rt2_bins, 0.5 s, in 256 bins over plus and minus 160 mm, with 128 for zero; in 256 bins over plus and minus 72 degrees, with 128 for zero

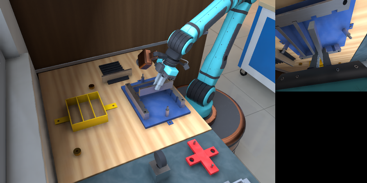R 442 -35 107, 40 -16 -90, 36 93 -1, 12. Camera 1054 467 765, -53 -54 -66, -71 70 0

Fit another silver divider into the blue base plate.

0 128 129 124 127 128 128 255
